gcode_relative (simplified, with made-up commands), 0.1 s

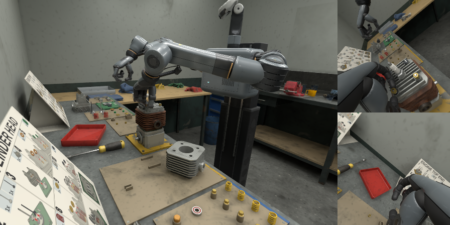R 529 -327 236, 0 0 -100, 100 -10 0, 9, tips 17 28 107, 26 64 109, 6 43 74, -13 40 67. L 584 -18 176, 1 1 -100, 8 100 1, 7, tips 17 -30 108, 25 -63 109, 6 -44 75, -13 -40 66. Base. Camera 977 584 379, -62 -73 -29, -77 64 4

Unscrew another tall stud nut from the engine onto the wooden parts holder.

T2 G91 G1 X1.0 Y0.1 Z-0.3 A0.1 B-0.2 C-0.6 S6.6
